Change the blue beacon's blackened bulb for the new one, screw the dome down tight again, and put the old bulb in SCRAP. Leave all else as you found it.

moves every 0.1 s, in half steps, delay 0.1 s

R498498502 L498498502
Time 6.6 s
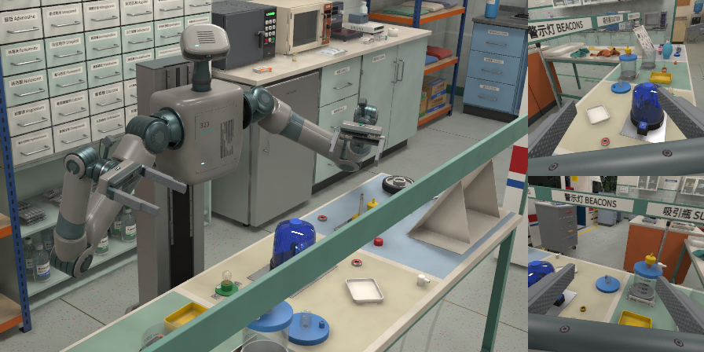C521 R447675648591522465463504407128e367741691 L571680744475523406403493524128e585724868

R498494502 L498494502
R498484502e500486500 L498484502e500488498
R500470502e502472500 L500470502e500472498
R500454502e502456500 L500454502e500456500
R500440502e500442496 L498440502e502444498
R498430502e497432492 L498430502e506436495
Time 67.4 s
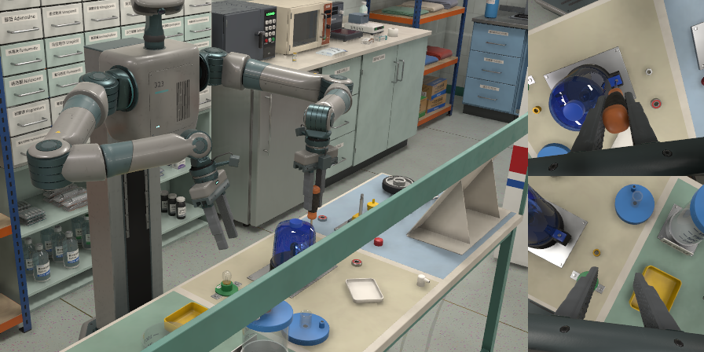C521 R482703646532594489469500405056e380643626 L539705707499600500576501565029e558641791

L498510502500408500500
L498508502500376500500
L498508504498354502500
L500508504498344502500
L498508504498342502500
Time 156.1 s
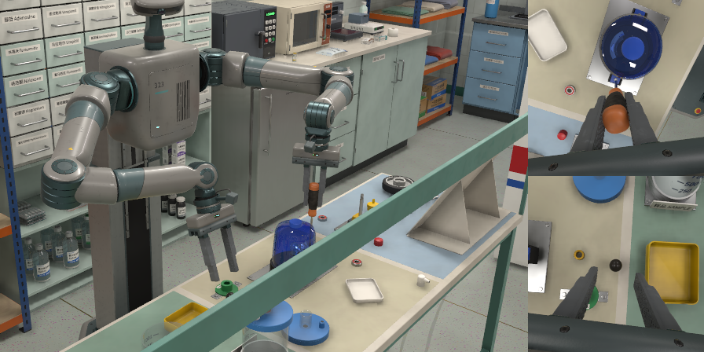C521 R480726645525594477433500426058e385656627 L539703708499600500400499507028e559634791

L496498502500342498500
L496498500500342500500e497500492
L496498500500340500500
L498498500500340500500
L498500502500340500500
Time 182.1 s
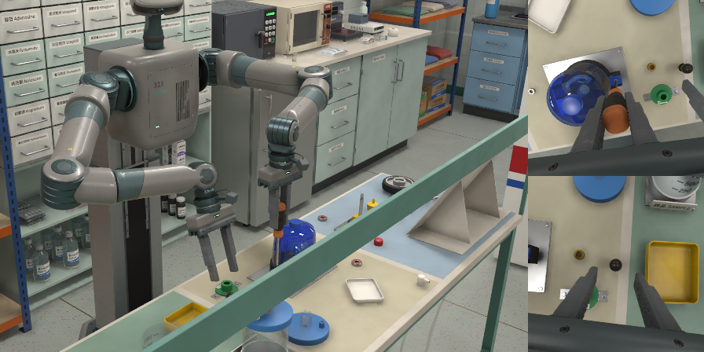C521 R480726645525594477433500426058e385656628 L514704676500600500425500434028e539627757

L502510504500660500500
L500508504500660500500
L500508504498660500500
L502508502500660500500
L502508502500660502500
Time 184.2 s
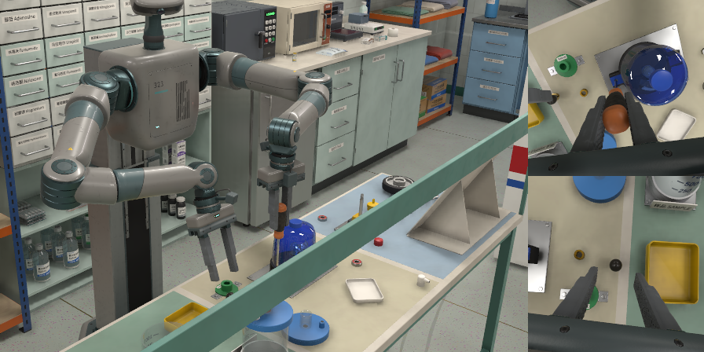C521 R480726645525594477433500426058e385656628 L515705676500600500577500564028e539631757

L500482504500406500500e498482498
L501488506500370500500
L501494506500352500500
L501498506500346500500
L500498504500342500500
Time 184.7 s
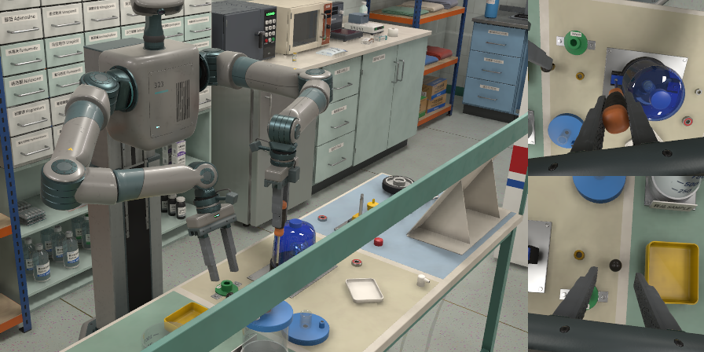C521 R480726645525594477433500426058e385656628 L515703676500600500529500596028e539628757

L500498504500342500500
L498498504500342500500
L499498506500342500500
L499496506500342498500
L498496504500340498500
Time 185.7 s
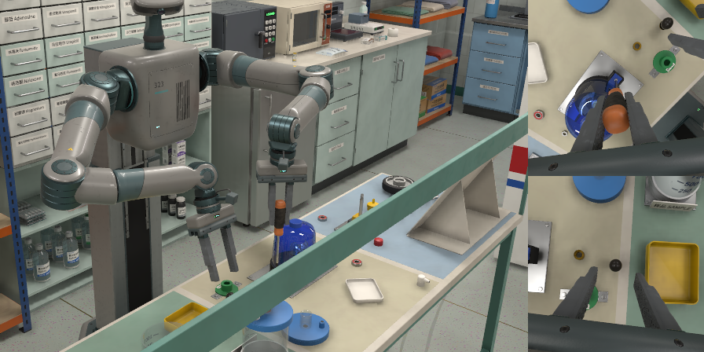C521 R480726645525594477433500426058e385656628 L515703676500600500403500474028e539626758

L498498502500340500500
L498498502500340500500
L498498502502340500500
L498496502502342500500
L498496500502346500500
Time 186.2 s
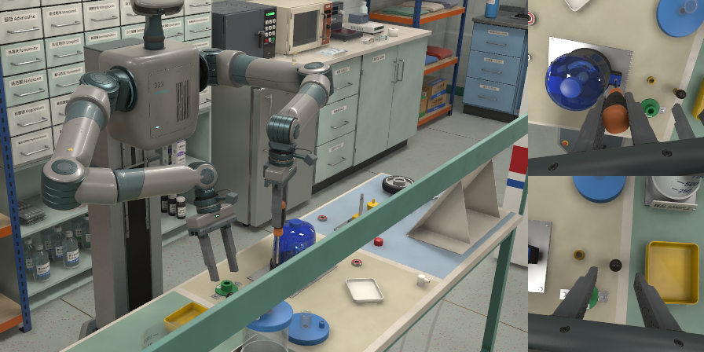C521 R480726645525594477433500426058e385656628 L514703676500600500476500403028e539623757

L498498502500364500500
L500500502500388500500
L500506502500426500500
L500514502500464500500
L498516502500508500500
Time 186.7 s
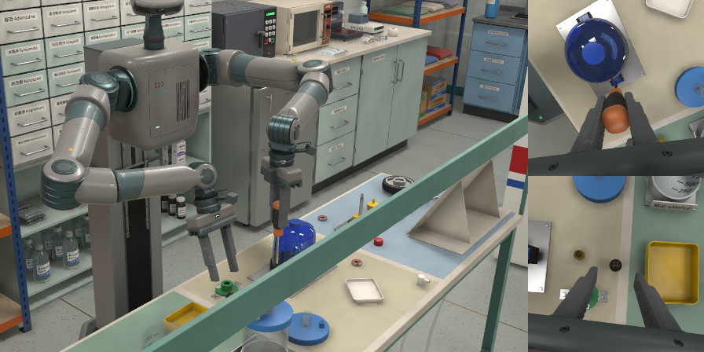C521 R480726645525594477433500426058e385656628 L514703676499600500558501419028e538622757

L498516504500548500500
L498510504498590500500
L499510506498624500500
L501510506498646500500
L500510504500656500500
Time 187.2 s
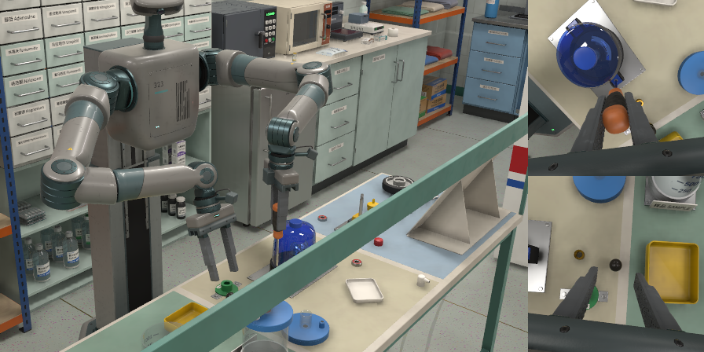C521 R480726645525594477433500426058e385656628 L514705676500600500530500405028e538624756

L500510504500660500500
L500510504500660500500
L500510504498660502500
L502510504498660502500e502512502
L502510504498660502500e502512502
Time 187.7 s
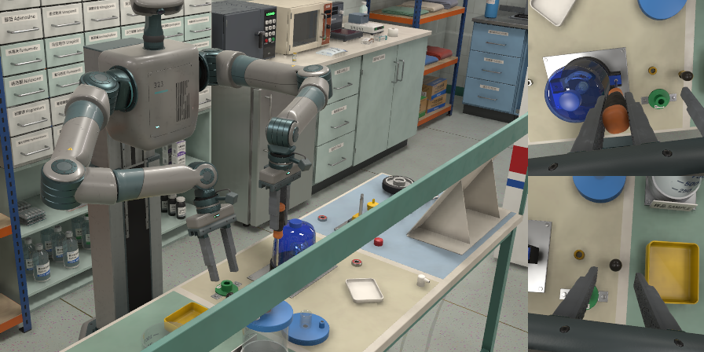C521 R480726645525594477433500426058e385656628 L514705676500600501433501426028e539626757

L502510504498662502500
L502510504498662500500
L502510504498662500500
L502510502498660500500
L502510502498660500500
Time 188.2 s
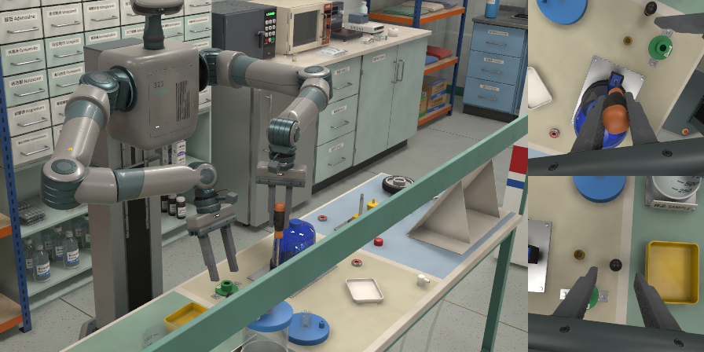C521 R480726645525594477433500426058e385656628 L515705676500600500403500524028e539627757

L500510502500660500500
L500510502500660500500
L500510500500662502500
L500510502500662502500
L500510502498662502500
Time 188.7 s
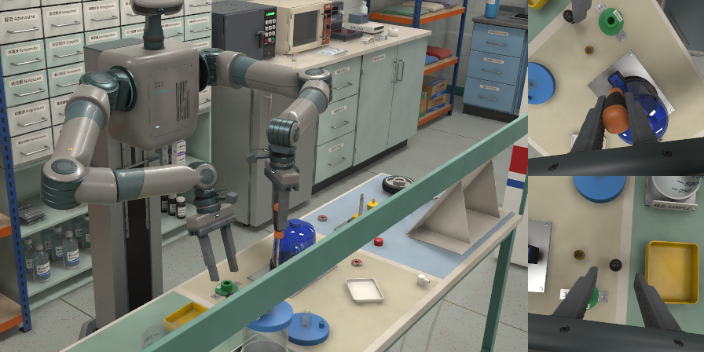C521 R480726645525594477433500426058e385656628 L515705676500600501473500596028e539629757

L498510502498660502500
L498510502498652502500
L498510502498614500500
R500498502
L500510502500530500500
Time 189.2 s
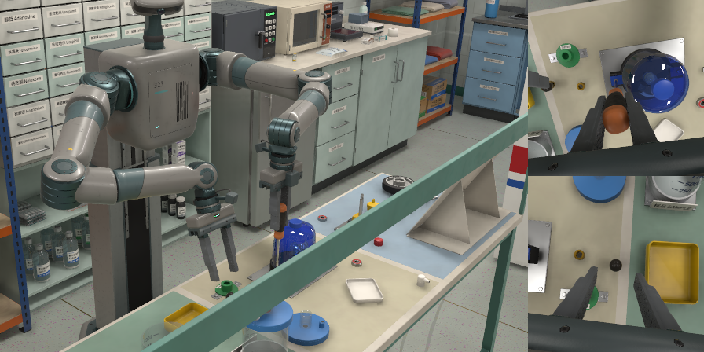C521 R480726645525594477433500426058e385656628 L515705676500600500568500574028e539630757

L500510502
hold
hold
L500498504
L500486504498494500500
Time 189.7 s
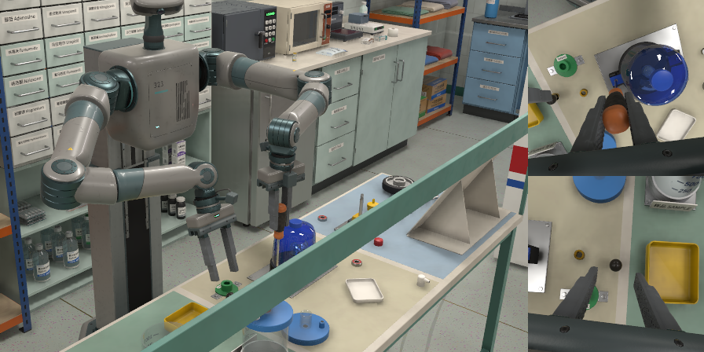C521 R480726645525594477433500426058e385656628 L515705675500600501577500564028e539630756

L500484504498454500500
L500484504500406500500
L501488506500370500500
L501494506500352500500e498488498
L501496506500344500500
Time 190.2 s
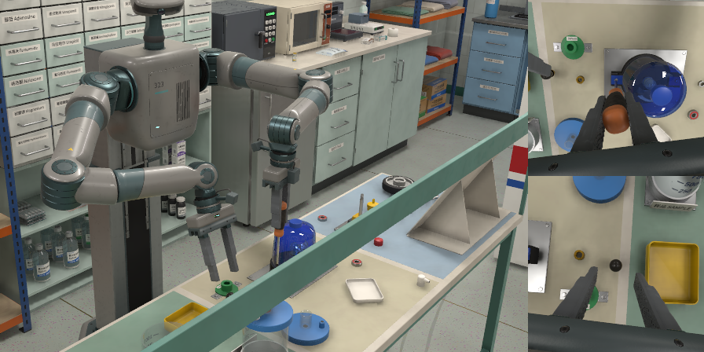C521 R480726645525594477433500426058e385656628 L515703676500600500539500592028e539629757

L501498506500342500500
L501498506500342500500
L501496506500342500500
L499496506500342500500
L498498504500340500500
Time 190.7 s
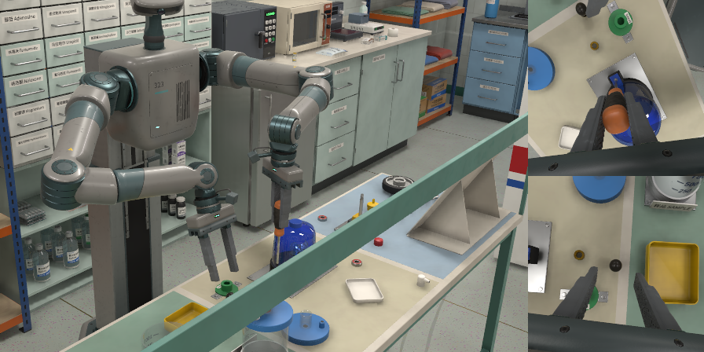C521 R480726645525594477433500426058e385656628 L515703676500600500439499579028e539627757

L496498504500340500500
L496498504500340500500
L496498504500342500500
L496498504500342500500
L498498502502342500500
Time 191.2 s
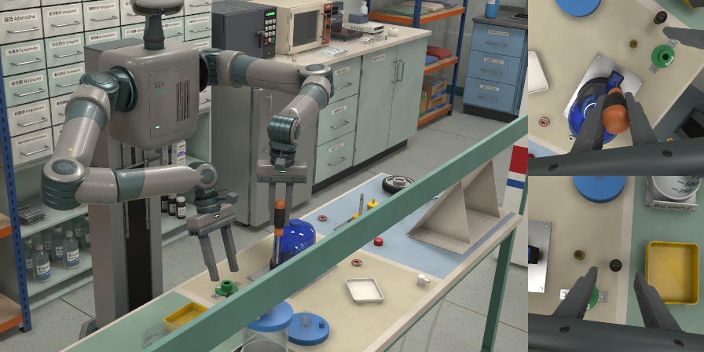C521 R480726645525594477433500426058e385656628 L515703676499600500401499485028e540625758

L498496502502342500500e491488489
L498496500502340498500
L498496500500340498500
L496498500500340498500
L498498502500342500500
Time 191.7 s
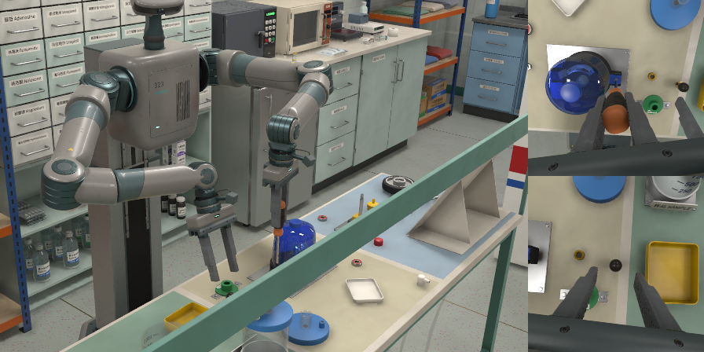C521 R480726645525594477433500426058e385656628 L514703676500600500466500406028e539622757

L498498502500346500500
L500496502500364500500
L500498502500388500500
L500506502500426500500
L498514502500464500500
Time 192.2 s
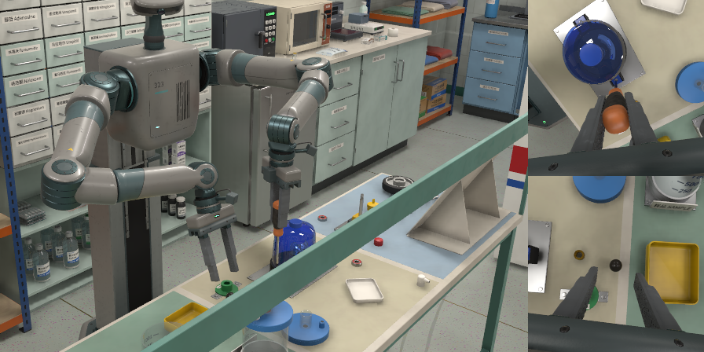C521 R480726645525594477433500426058e385656628 L514703676500600500554500416028e538620757

L498518502500508500500
L498518504500548500500
L498512504500590500500
L499510506500624500500
L501510506500646502500
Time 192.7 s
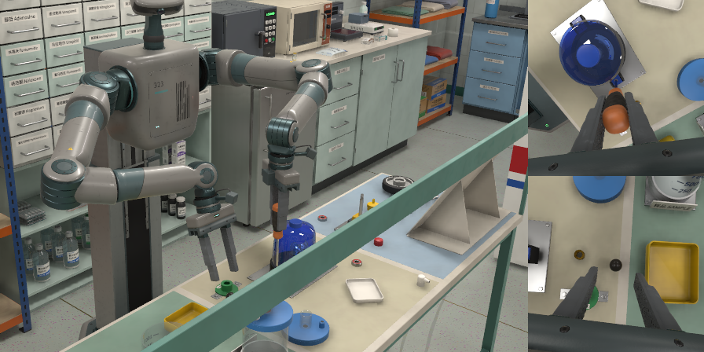C521 R480726645525594477433500426058e385656628 L514705676500600500538500408028e538621756

L501510506500656502500e504522504
L501510506500660502500e502518500
L501510506498660502500
L501510506498660500500
L501510506500660500500
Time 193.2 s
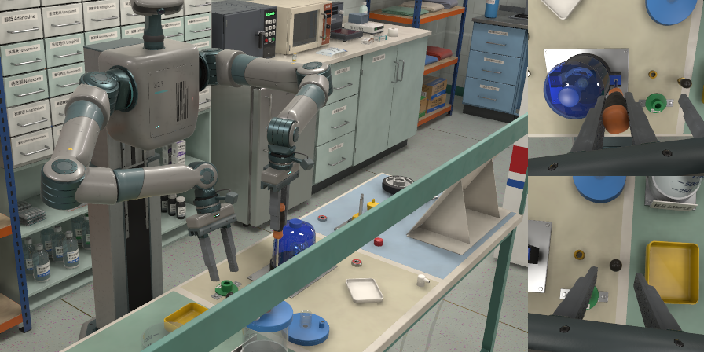C521 R480726645525594477433500426058e385656628 L514705676500600500441500419028e538624757

L502510504500660500500
L502510504500662502500
L502510504500662502500
L502510504500662502500
L502510504498660502500
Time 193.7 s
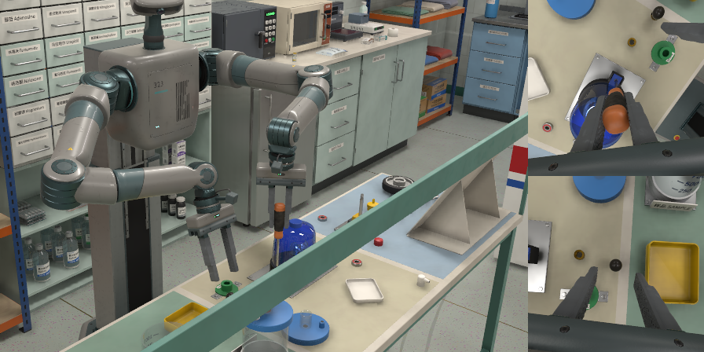C521 R480726645525594477433500426058e385656628 L515705676500600500401500513028e539626757

L502510504500660502500
L502510502500660502500
L500510502500660500500
L500510502500660500500
L500512502498662500500
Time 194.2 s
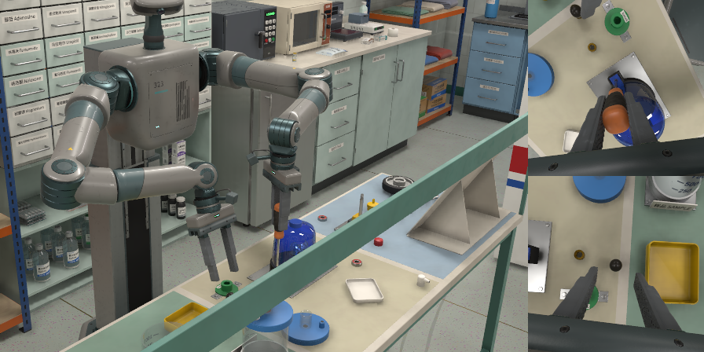C521 R480726645525594477433500426058e385656628 L515705676500600500463500593028e539628757

L500512502500662502500
L500512502500662502500
L498512502500652500500
L498512502500614500500
hold
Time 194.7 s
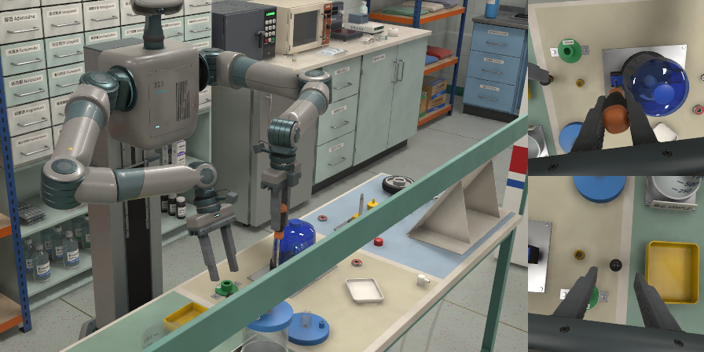C521 R480726645525594477433500426058e385656628 L515705675500600500562500578028e539630757

hold
hold
hold
hold
L500498504
L502486504498494500500
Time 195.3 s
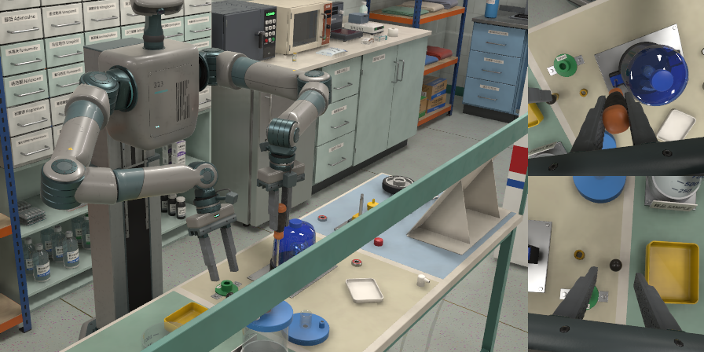C521 R480726645525594477433500426058e385656628 L515705675500600501576500565028e539630756

L503484506500454500500e500484502
L503484506500408500500
L501488506500370500500
L499494506500352500500
L500496504500344500500
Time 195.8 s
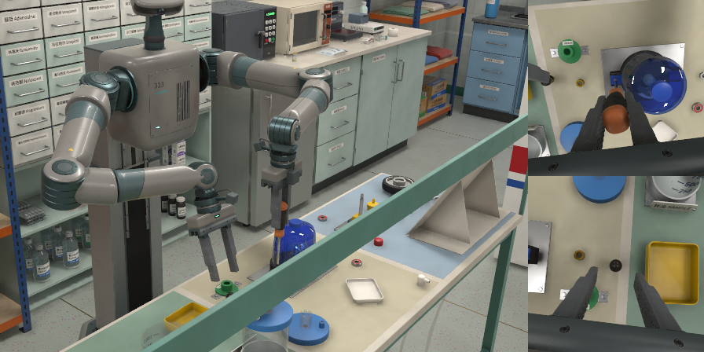C521 R480726645525594477433500426058e385656628 L515704676500600501548500588028e539628757

L501498506500342500500
L501498506500342500500
L499498506500342500500
L499498506500342500500
L498498504500340500500
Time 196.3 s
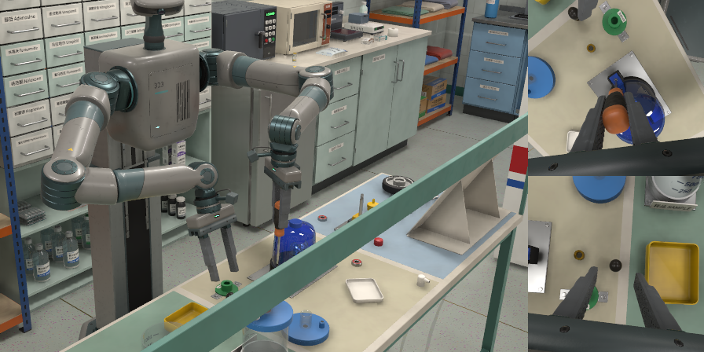C521 R480726645525594477433500426058e385656628 L515703676499600500448499585028e539626757

L496498504500340500500e495486494
L496498504500340498500
L496496504500342498500
L496496502500342498500
L498496502500342500500
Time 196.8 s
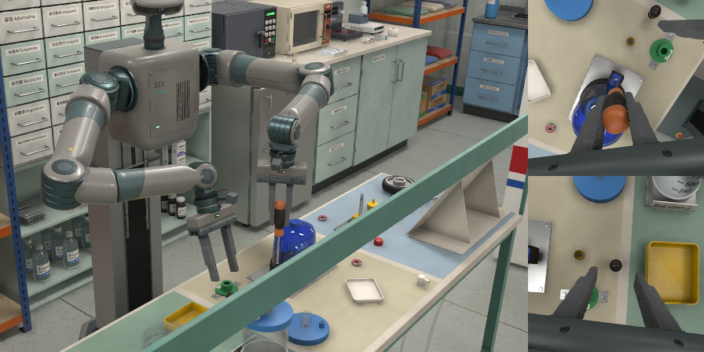C521 R480726645525594477433500426058e385656628 L515703676500600500400500495028e539624757

L498498502500340500500
L498498502500340500500
L498498500500340500500
L498496500500342500500
L498498502500342500500
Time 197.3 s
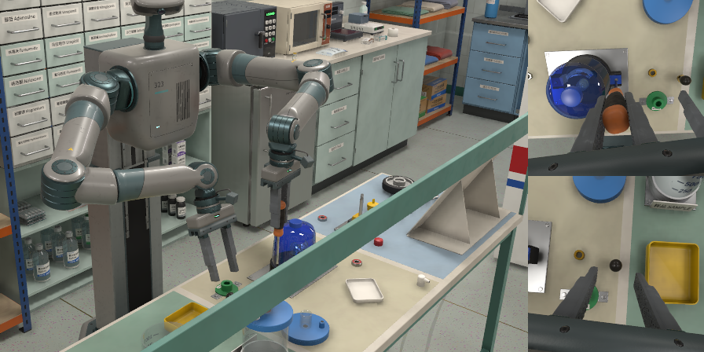C521 R480726645525594477433500426058e385656628 L514703676500600500456500410028e539621757

L498498502500346500500
L498498502500362500500
L500498500500388500500
L500506502502426500500
L500514502500464500500
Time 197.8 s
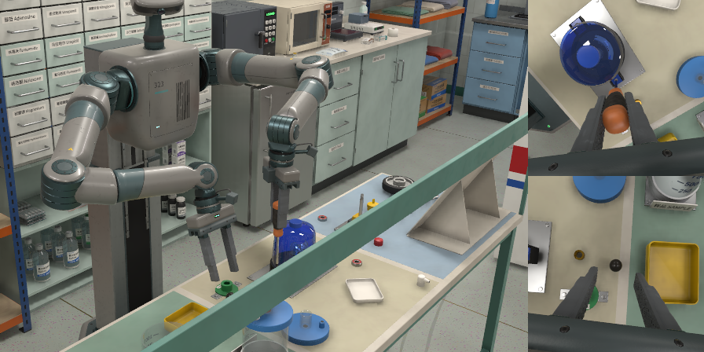C521 R480726645525594477433500426058e385656628 L514703676500600500550500413028e538619756

L498518504500510500500
L498516504500548500500
L499512506500592500500e500516498
L499512506500624500500
L501512506500646500500
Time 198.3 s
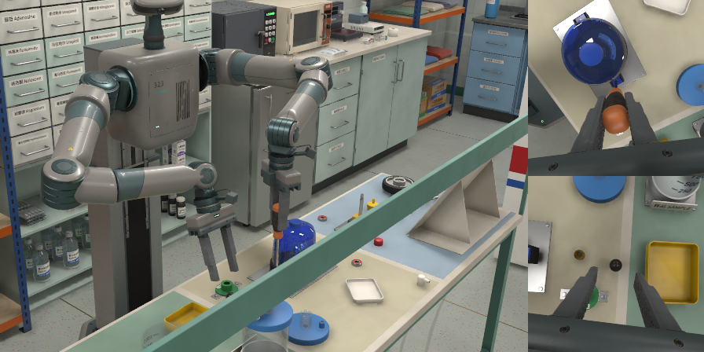C521 R480726645525594477433500426058e385656628 L514705676500600500546500411028e537620756

L501512506500656502500
L503512506500658502500
L503512506500660502500
L501512506500660500500
L501512506500662500500
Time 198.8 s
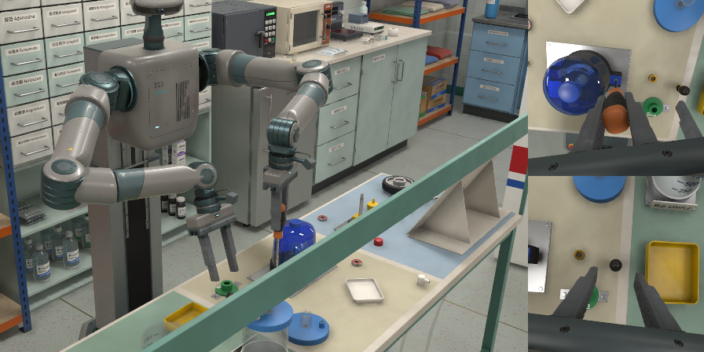C521 R480726645525594477433500426058e385656628 L514705676500600500450500414028e538623756

L501512506500662500500
L503512506500662502500
L502512504500660502500
L502512504500660502500
L502512504500660500500
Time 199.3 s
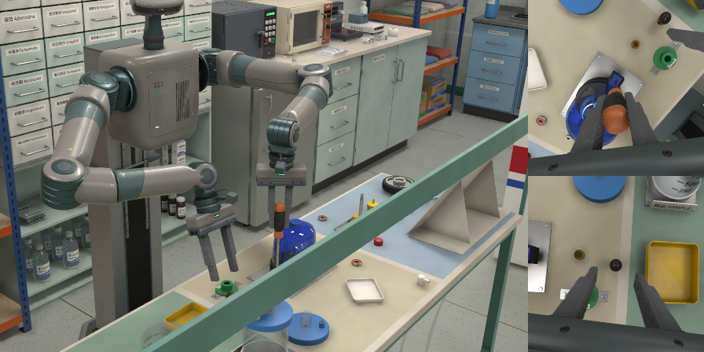C521 R480726645525594477433500426058e385656628 L515705676500600500400500502028e539625757

L502512504500662500500e500514500
L502512504500662500500
L502512502500662500500
L500512502500660500500
L500512502500660500500
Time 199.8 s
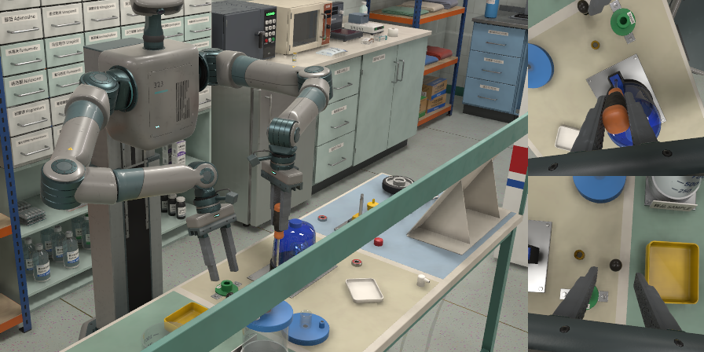C521 R480726645525594477433500426058e385656628 L515705676500600500454500589028e539627757

L500512502500660500500
L500512502500662500500
L500512502500654500500
L500512502500614500500
L500512504500568500500
